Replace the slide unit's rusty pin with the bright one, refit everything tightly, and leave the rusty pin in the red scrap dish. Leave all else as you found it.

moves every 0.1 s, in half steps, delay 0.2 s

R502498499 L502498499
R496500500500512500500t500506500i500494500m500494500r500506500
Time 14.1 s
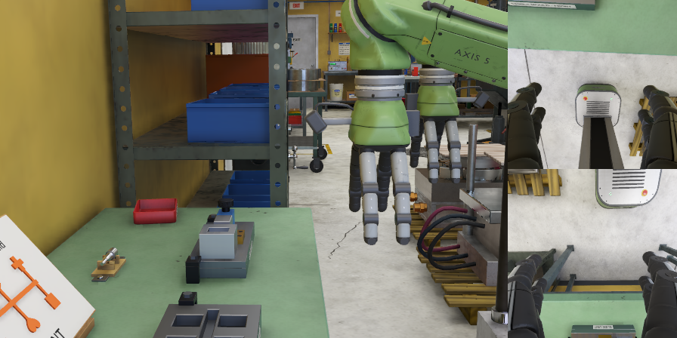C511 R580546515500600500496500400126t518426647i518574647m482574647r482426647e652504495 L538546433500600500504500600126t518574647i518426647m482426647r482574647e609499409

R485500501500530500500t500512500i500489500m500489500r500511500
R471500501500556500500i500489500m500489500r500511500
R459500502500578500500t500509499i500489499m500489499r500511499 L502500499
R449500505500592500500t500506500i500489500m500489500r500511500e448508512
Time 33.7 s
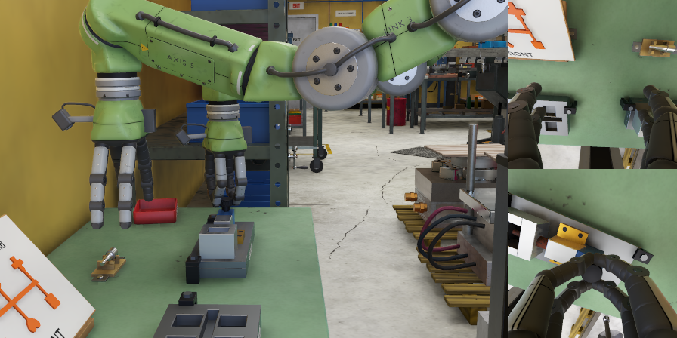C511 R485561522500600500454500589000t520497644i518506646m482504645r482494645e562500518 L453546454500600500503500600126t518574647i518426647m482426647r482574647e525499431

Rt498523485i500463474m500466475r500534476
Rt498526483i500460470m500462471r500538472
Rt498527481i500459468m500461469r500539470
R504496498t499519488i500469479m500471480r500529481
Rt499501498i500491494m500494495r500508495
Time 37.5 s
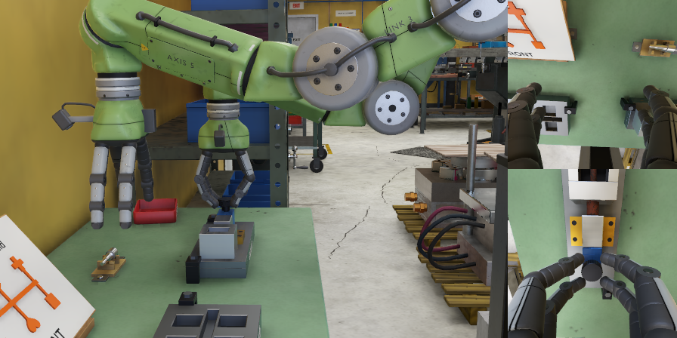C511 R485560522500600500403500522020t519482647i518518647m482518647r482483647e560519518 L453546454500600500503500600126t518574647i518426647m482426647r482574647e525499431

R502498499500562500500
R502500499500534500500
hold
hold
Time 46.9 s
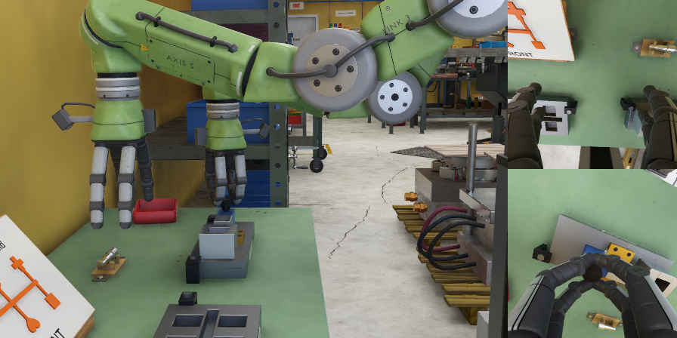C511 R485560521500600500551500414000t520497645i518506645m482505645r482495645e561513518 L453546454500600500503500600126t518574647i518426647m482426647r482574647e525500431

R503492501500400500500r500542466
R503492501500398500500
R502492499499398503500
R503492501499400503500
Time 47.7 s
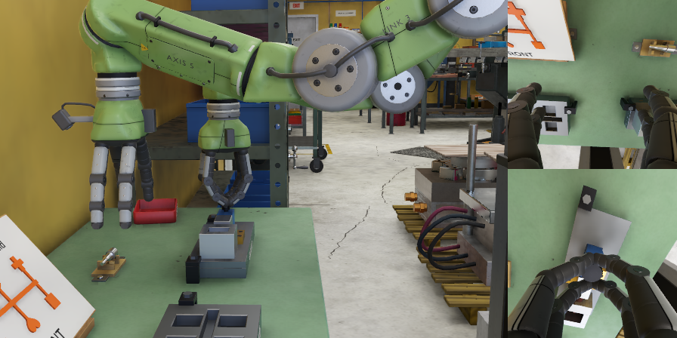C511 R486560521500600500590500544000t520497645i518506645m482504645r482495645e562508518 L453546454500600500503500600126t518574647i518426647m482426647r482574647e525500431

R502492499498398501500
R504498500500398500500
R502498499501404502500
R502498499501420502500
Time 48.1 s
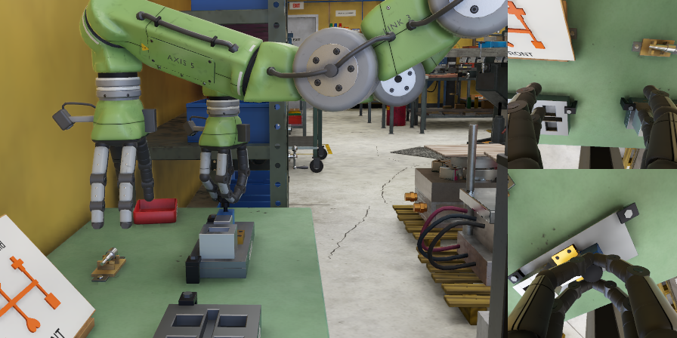C511 R486559522500600500535500594000t520497645i518506645m482504645r482495645e562505518 L453546454500600500503500600126t518574647i518426647m482426647r482574647e525499431

R502498499500442500500
R504498498500470500500
R504498498500490500500
R502498499
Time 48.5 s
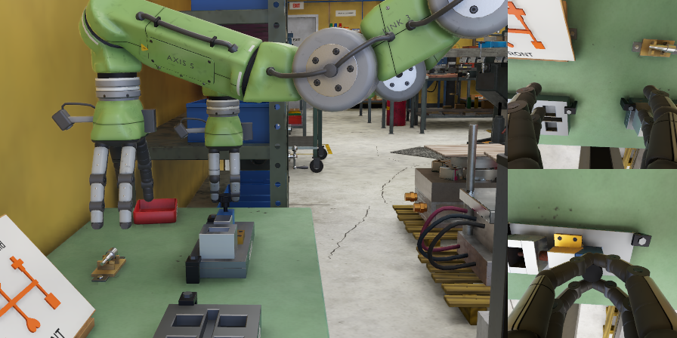C511 R485559522500600500492500600000t520497645i518506645m482504645r482495645e562503518 L453546454500600500503500600126t518574647i518426647m482426647r482574647e525499431

hold
R502498499500498500500e498512501
R502504499500486500500e498510501
R502508499500474500500
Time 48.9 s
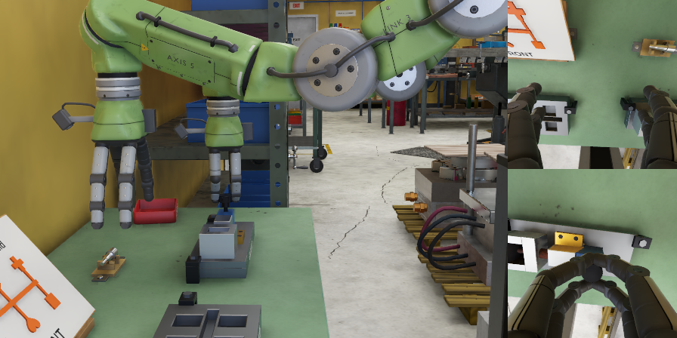C511 R485559522500600500490500600000t520497645i518506645m482504645r482495645e562504518 L453546454500600500503500600126t518574647i518426647m482426647r482574647e525500431

R502504499500478500500
hold
hold
hold
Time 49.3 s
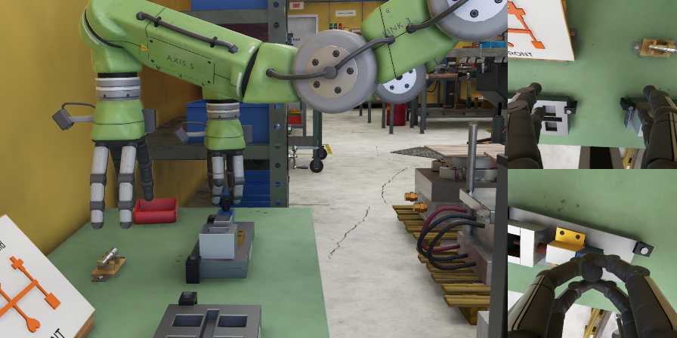C511 R485560522500600500477500597000t520497645i518506645m482504645r482495645e562504518 L453546454500600500503500600126t518574647i518426647m482426647r482574647e525500431

hold
R502498499500484500500t499525483i500461471m500463472r500538471
R502498499500466500500t499506494i500482488m500484489r500517488
R502498499500460500500t499483501i500510499m500513500r500489499
R504498498500462500500t499475502i500521501m500524502r500478501
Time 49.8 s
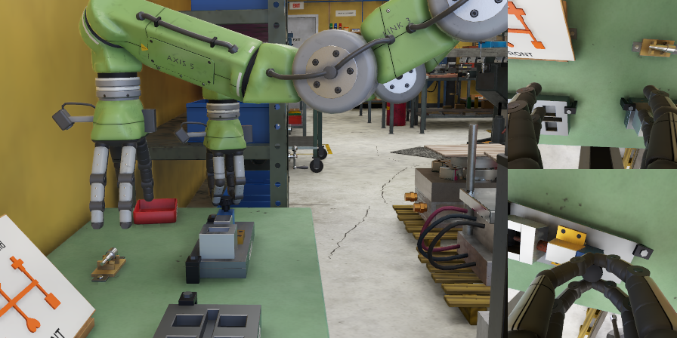C511 R486560522500600500466500594000t520497644i518507646m482504645r482494645e562504518 L453546454500600500503500600126t518574647i518426647m482426647r482574647e525500431

R504496498498476501500t499475504m500525503
R504496498500498500500t499484502i500518502m500521502r500484502
R502500499500542500500t499495501i500507501m500508501r500494501
R501502497500582500500
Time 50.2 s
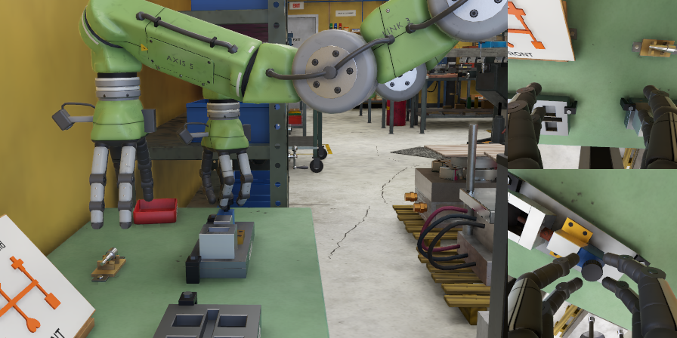C511 R486560522500600500451500587038t519472647i518526646m482526646r482474646e562503518 L453546454500600500503500600126t518574647i518426647m482426647r482574647e525500431

R501502497500600500500t500501500m500499500
R501502497500604500500i500499500m500499500
R502502499500604500500
R504500498500604500500
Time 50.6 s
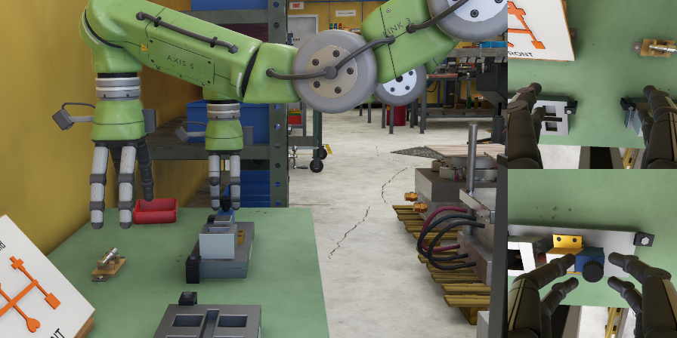C511 R485560521500600499517501599041t518472647i518529647m482528647r482472647e562506518 L453546454500600500503500600126t518574647i518426647m482426647r482574647e525500431

R501500497502604499500
R501502497501604497500
R501502497500604500500
R501502497500602500500
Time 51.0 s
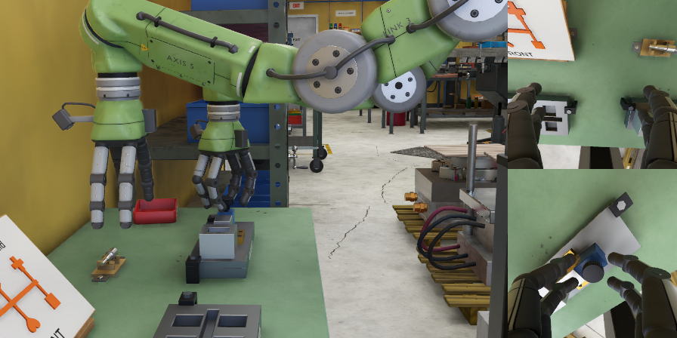C511 R486561521500600500581500559040t518472647i518528647m482528647r482472647e562509518 L453546454500600500503500600126t518574647i518426647m482426647r482574647e525500431

R502508499500586500500
R502516499500564500500
R502522499500534500500
R502526499500512500500
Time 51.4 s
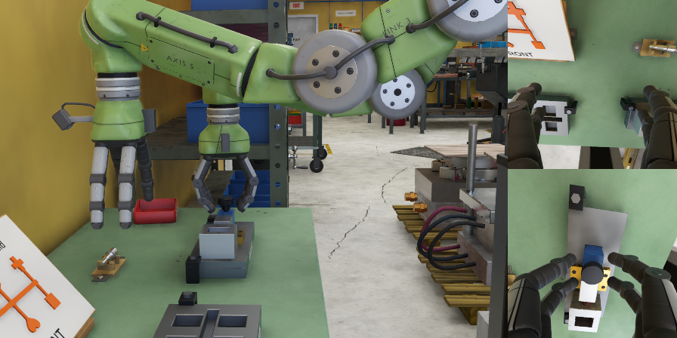C511 R485563521500600500600500500040t518472647i518528647m482528647r482472647e562512518 L453546454500600500503500600126t518574647i518426647m482426647r482574647e525500431

R502516499
hold
hold
hold
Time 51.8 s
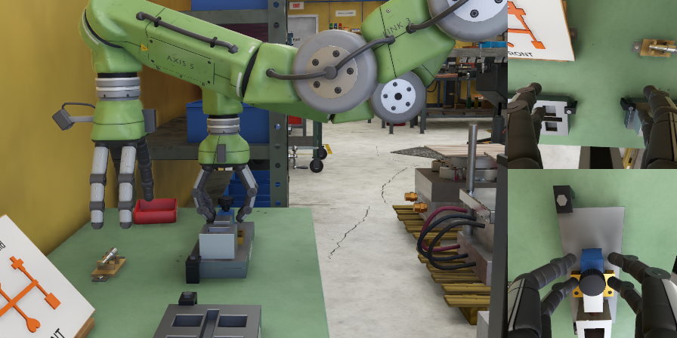C511 R485567521500600500600500494040t518472647i518528647m482528647r482472647e562513518 L453546454500600500503500600126t518574647i518426647m482426647r482574647e525500431

R502500499t500506500i500494500m500495500r500506500
Rt500511500i500489500m500489500r500511500
R502500499t500509498i500487497m500488497r500513497
Rt500501500i500498500m500499500r500501500
R504500498t500506498i500491497m500492498r500508497
Rt500520492i500473488m500473489r500527488
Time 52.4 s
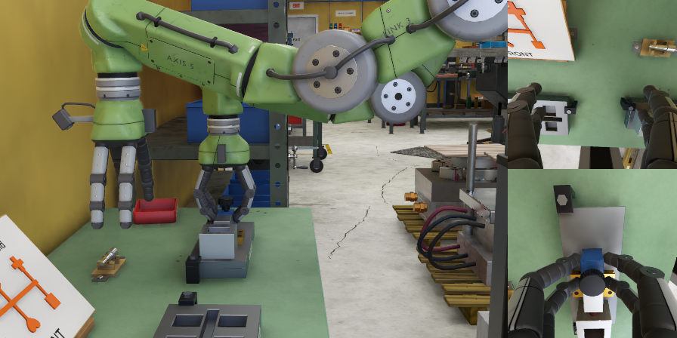C511 R485567521500600500600500494026t518479646i518521647m482521646r482480646e562513518 L453546454500600500503500600126t518574647i518426647m482426647r482574647e525500431

Rt500532484i500457475m500458476r500543475
Rt500535481i500454470m500455471r500547470
R502494499t500534481
R502490499
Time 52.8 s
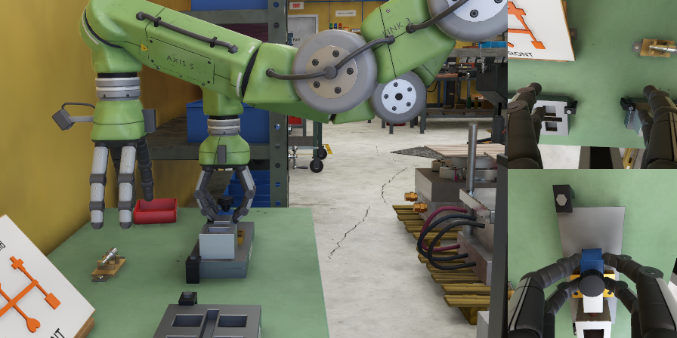C511 R486567521500600500600500494022t518481646i518519646m482519646r482481646e562513518 L453546454500600500503500600126t518574647i518426647m482426647r482574647e525500431

R502486499r500545471
R502484499
R502486499
hold
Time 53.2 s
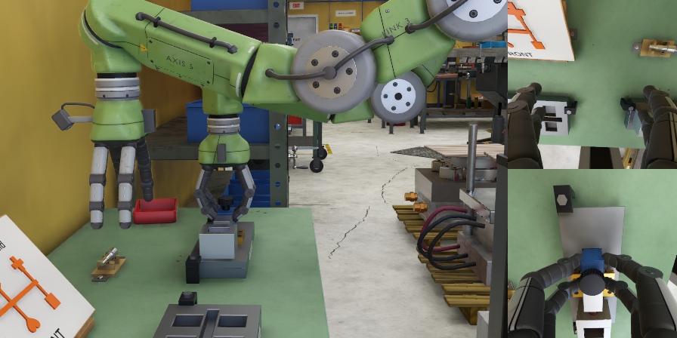C511 R486566521500600500600500494022t518481646i518519646m482519646r482481646e562513518 L453546454500600500503500600126t518574647i518426647m482426647r482574647e525500431

hold
hold
hold
R501482497
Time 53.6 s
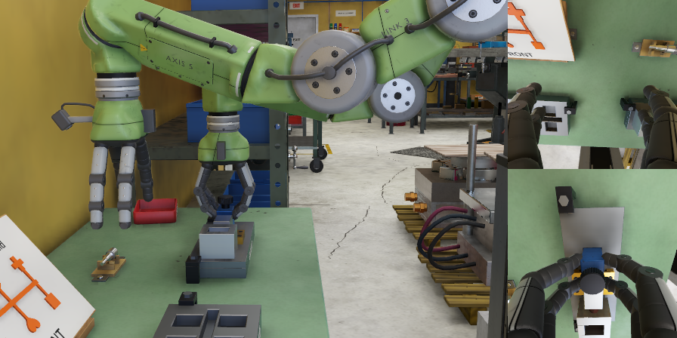C511 R485565521500600500600500494022t518482646i518519646m482519646r482482646e562513518 L453546454500600500503500600126t518574647i518426647m482426647r482574647e525500431

R502470499
R503470507
R504478518
R504480531
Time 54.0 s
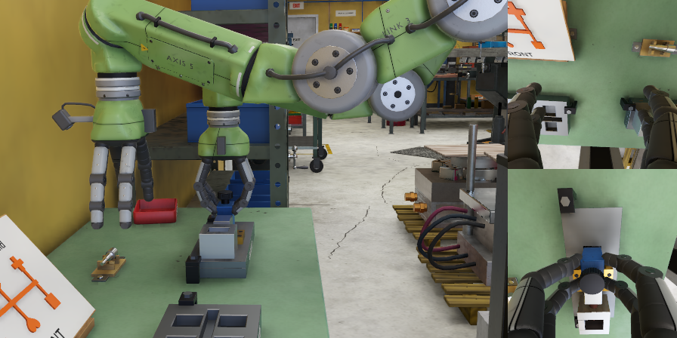C511 R485562521500600500600500494022t518482646i518519646m482519646r482482646e562511518 L453546454500600500503500600126t518574647i518426647m482426647r482574647e525500431

R505488544
R504496551
R503500549
R504506538
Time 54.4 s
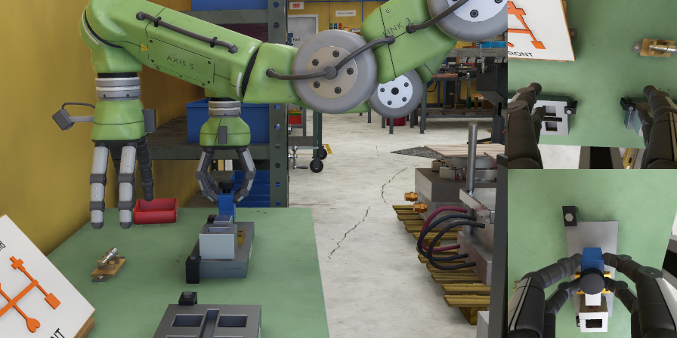C511 R486560529500600499600500494022t518482646i518519646m482519646r482482646e561511518 L453546454500600500503500600126t518574647i518426647m482426647r482574647e525500431

R505514524
R502516510
R503512501
R504506498
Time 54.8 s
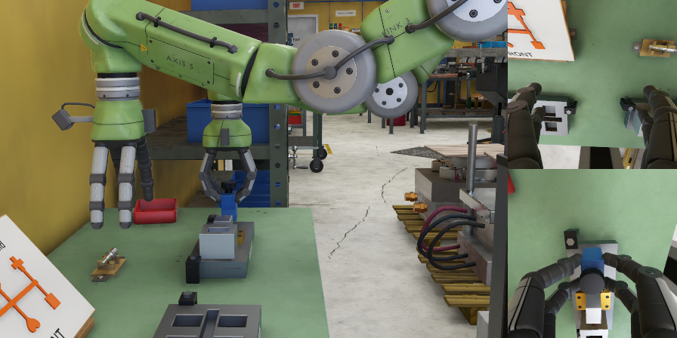C511 R486563536500600499600500494022t518482646i518519646m482519646r482482646e561511519 L453546454500600500503500600126t518574647i518426647m482426647r482574647e525500431

hold
hold
R502500499t500526487i500463480m500464480r500536480
Rt500509497i500486496m500486496r500514496
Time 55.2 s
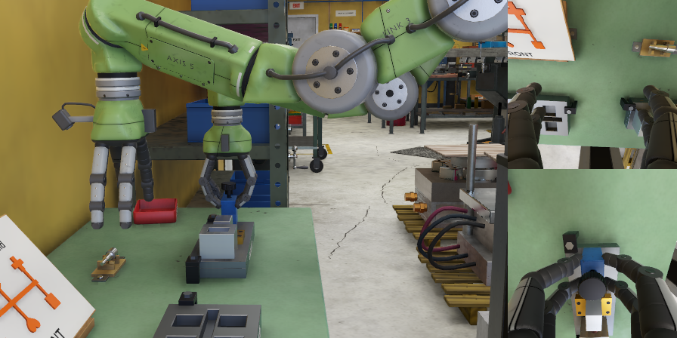C511 R486564536500600500600500494022t518482646i518519646m482519646r482482646e561512519 L453546454500600500503500600126t518574647i518426647m482426647r482574647e525500431

Rt500499500i500500501m500500501r500500501
R504500498t500499500i500501500m500501500r500499500
Rt500499499i500502499m500501499r500499499
R505502496t500499499i500502499m500502499r500499499
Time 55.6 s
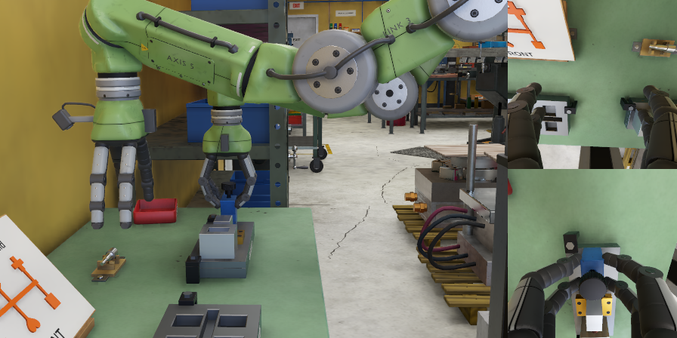C511 R486564536500600500600500494025t518479646i518521647m482521647r482480647e561512519 L453546454500600500503500600126t518574647i518426647m482426647r482574647e525500431

R501502479t500495500i500506500m500505500r500495500
R500504462t500493500i500506500m500507500r500493500
R499506445t500495501m500505501
R498508435i500502500r500497500
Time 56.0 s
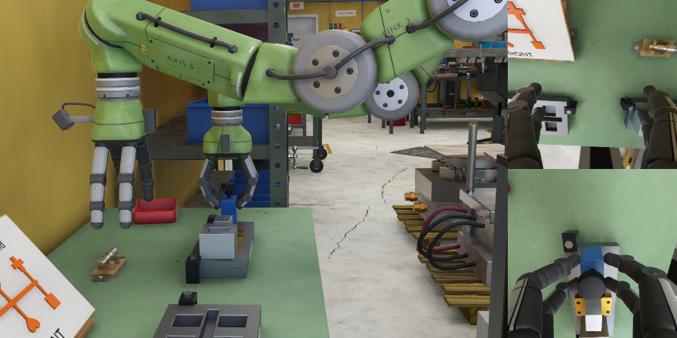C511 R486565534500600500600500494032t518476646i518524646m482524646r482477646e561512519 L453546454500600500503500600126t518574647i518426647m482426647r482574647e525500431

R499508432
R499510432
R497508433
R498508435
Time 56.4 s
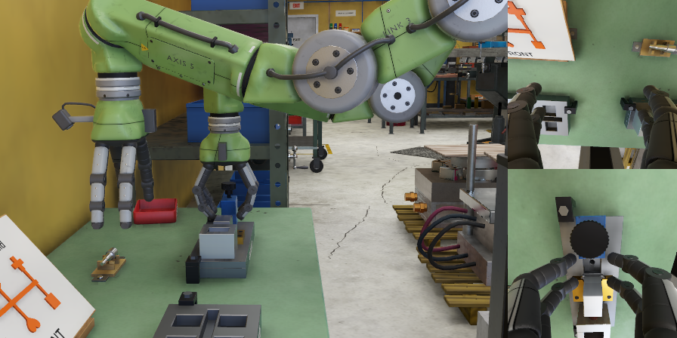C511 R486567520500600500600500494039t518472647i518527646m482528647r482472646e562513517 L453546454500600500503500600126t518574647i518426647m482426647r482574647e525500431

R500508447
R499504461
R501502479
hold
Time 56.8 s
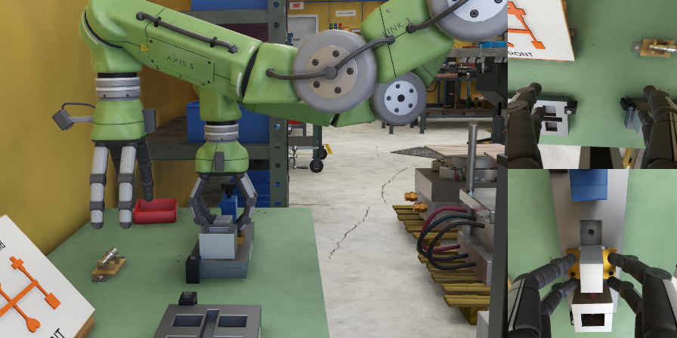C511 R485569508500600500600500494039t518472647i518527646m482528647r482472646e561514517 L453546454500600500503500600126t518574647i518426647m482426647r482574647e525500431

hold
hold
hold
Rt500503500i500498501m500497500r500502501
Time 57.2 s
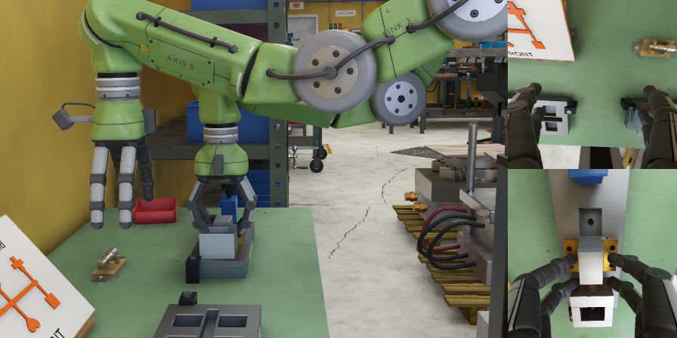C511 R485569506500600500600500494039t518472647i518528646m482528647r482472646e561514517 L453546454500600500503500600126t518574647i518426647m482426647r482574647e525500431

R500498500t500508500i500493501m500491500r500508501
Rt500512500i500489500m500488500r500512500
Rt500512500i500488500m500488500r500513500
Rt500502499i500495498m500496498r500505498
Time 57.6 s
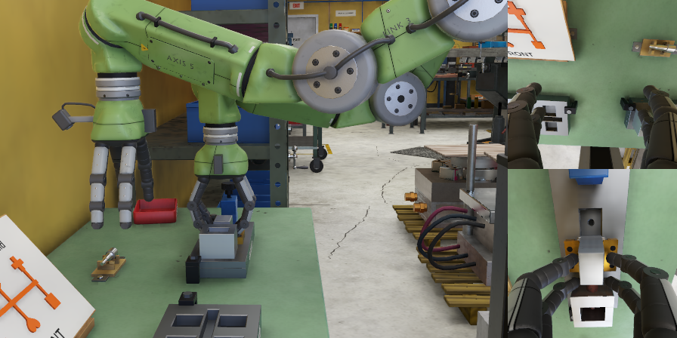C511 R485569506500600500600500494028t518479647i518522647m482521647r482478647e561514517 L453546454500600500503500600126t518574647i518426647m482426647r482574647e525500431

Rt500514493i500478490m500481491r500519491
Rt500527485i500461477m500466479r500533479
Rt500534480i500455470m500461473r500540472
Ri500456471m500463475r500538474
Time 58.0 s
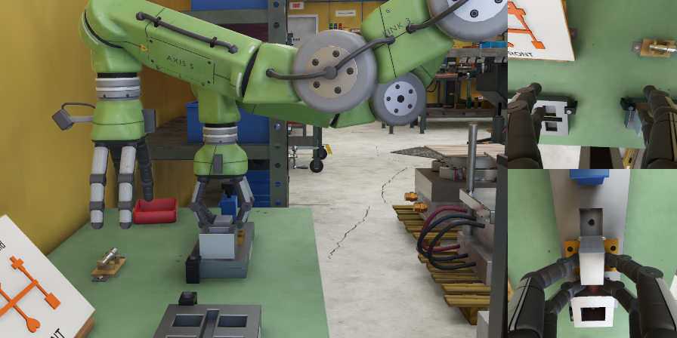C511 R485569506500600500600500494023t518481646i518519646m482513644r482486645e561514517 L453546454500600500503500600126t518574647i518426647m482426647r482574647e525500431

Rr500537475
R503496505t500531482
R502496514
R503496525
R504496531
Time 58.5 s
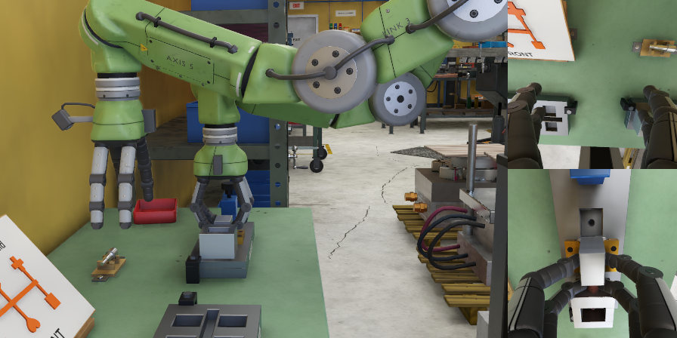C511 R485569507500600499600500494022t518482645i518519646m482513644r482487644e561514517 L453546454500600500503500600126t518574647i518426647m482426647r482574647e525500431

R504496536
R504496536
R503496534
R503496530
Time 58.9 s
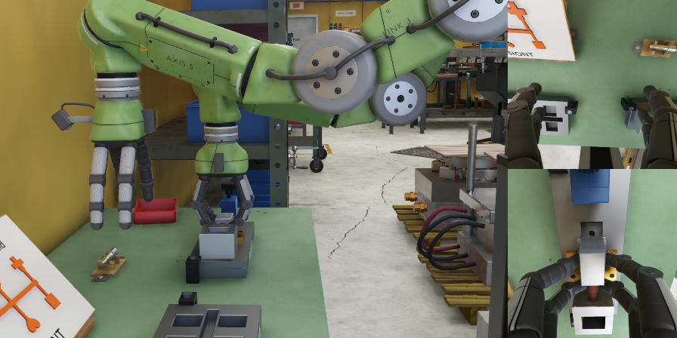C511 R485569513500600499600500494022t518482645i518519646m482513644r482487644e562514517 L453546454500600500503500600126t518574647i518426647m482426647r482574647e525500431

R503496521
R502496510
hold
Rt500531482r500536477
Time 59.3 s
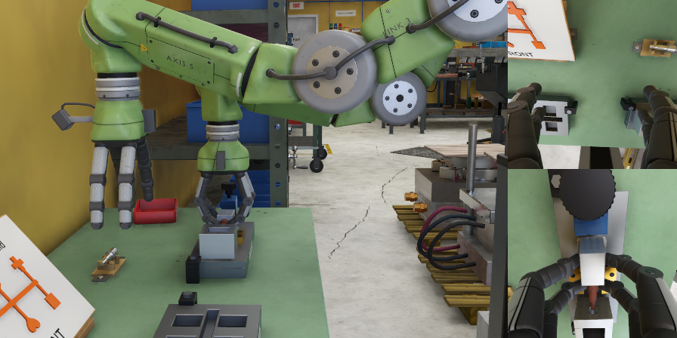C511 R485569517500600499600500494022t518482645i518519646m482513644r482487644e562514517 L453546454500600500503500600126t518574647i518426647m482426647r482574647e525500431

hold
hold
R501494497
R501494497
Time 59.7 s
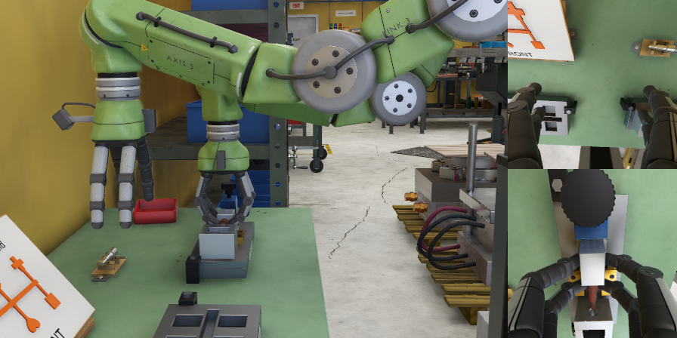C511 R485569518500600500600500494022t518482645i518519646m482513644r482487644e562514517 L453546454500600500503500600126t518574647i518426647m482426647r482574647e525500431

R501494497
hold
hold
Rt500513494i500473487m500464476
Rt500483500i500511500
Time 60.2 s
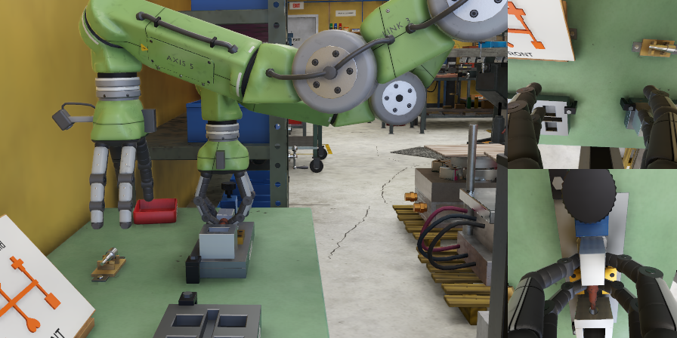C511 R485569517500600500600500494022t518482645i518519646m482513644r482487644e562514517 L453546454500600500503500600126t518574647i518426647m482426647r482574647e525500431

Rt500480499i500510499
Rt500480498
Rt500495500i500512500
Rt500507501i500504501
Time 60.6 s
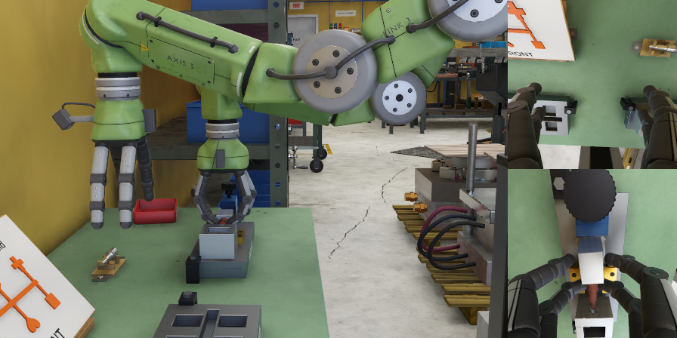C511 R485568517500600500600500494048t518463645i518527645m482513644r482487644e562514517 L453546454500600500503500600126t518574647i518426647m482426647r482574647e525500431

Rt500511501i500500501
hold
hold
hold
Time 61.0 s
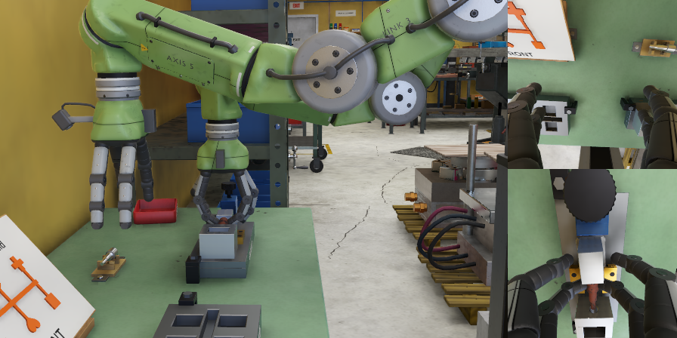C511 R485569517500600500600500494043t518471645i518530646m482513644r482487644e562514517 L453546454500600500503500600126t518574647i518426647m482426647r482574647e525500431

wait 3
R501500502
hold
R503500501
hold
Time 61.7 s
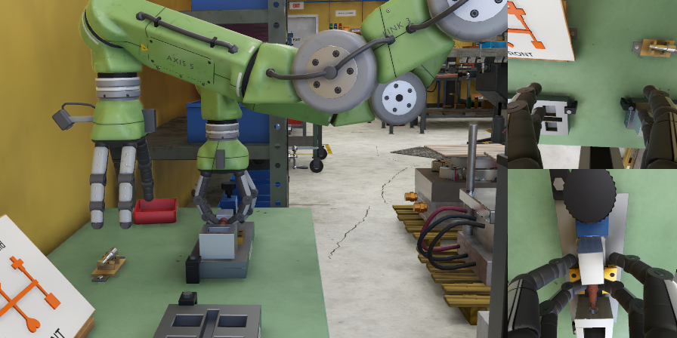C511 R485569517500600500600500494042t518472645i518529646m482513644r482487644e562514517 L453546454500600500503500600126t518574647i518426647m482426647r482574647e525500431

hold
R501482497
R502462495
R501440497
R499428503
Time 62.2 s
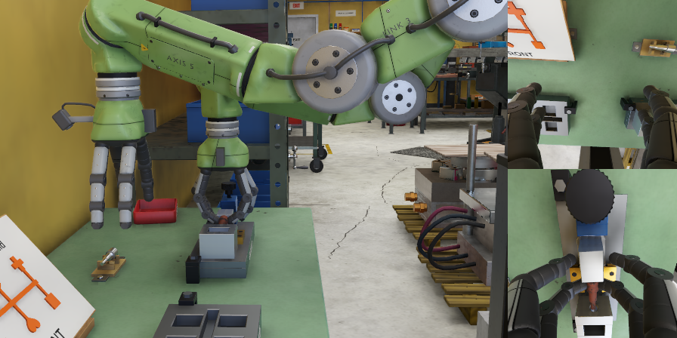C511 R485565517500600500600500494042t518472645i518529646m482513644r482487644e562513517 L453546454500600500503500600126t518574647i518426647m482426647r482574647e525500431

R489432519
R478446537503498501500
R465468556504496503500
R457486569502494504500
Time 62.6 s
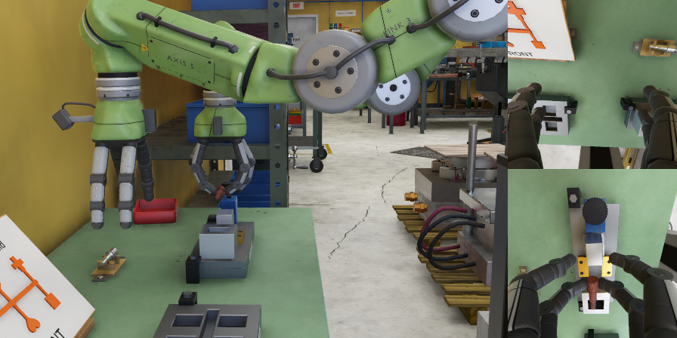C511 R482552521499600500600501495041t518472645i518529646m482513644r482487644e558508518 L453546454500600500503500600126t518574647i518426647m482426647r482574647e525500431

R450498581502494504500
R443498591504494505500
R439498597505492506500
R439498597503492507500
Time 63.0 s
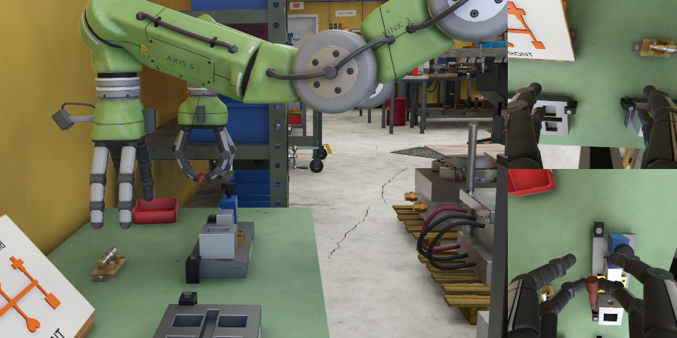C511 R471550538497600502600503499041t518472645i518529646m482513644r482487644e547506522 L453546454500600500503500600126t518574647i518426647m482426647r482574647e525500431

R441498596503492507500
R439496597505492506500
R439496595505494506500
R440500594506494508500
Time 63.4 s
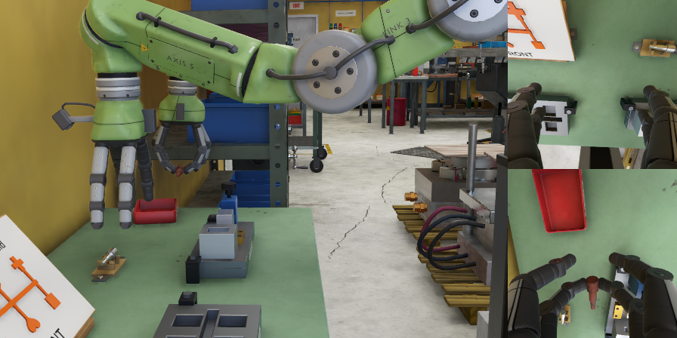C511 R458551559493600503600506506041t518472645i518529646m482513644r482487644e533503530 L453546454500600500503500600126t518574647i518426647m482426647r482574647e525500431

R444510588506494508500
R451524578505494506500
R463546557503496505500
R477564535502498504500
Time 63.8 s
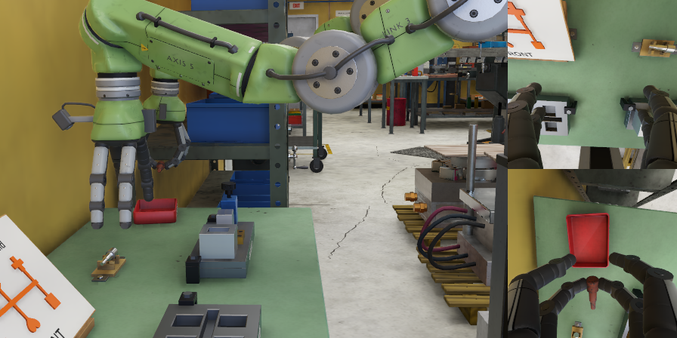C511 R445553579490599506599510510041t518472645i518529646m482513644r482487644e521497541 L453546454500600500503500600126t518574647i518426647m482426647r482574647e525500431

R490562516502498504500
R497544504
R501524497
hold
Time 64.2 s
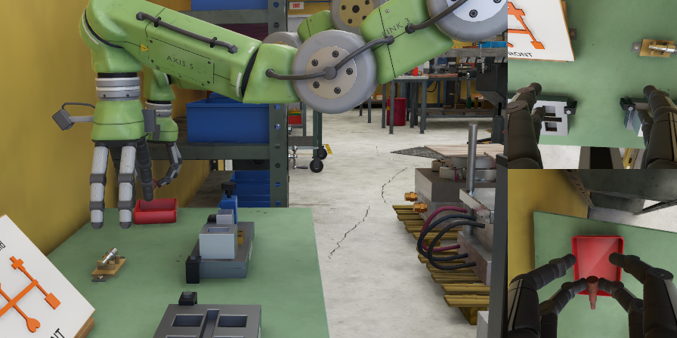C511 R442566584488599506599511512041t518472645i518529646m482513644r482487644e517496544 L453546454500600500503500600126t518574647i518426647m482426647r482574647e525500431

hold
hold
R503498496
hold
Rt500515501i500490502
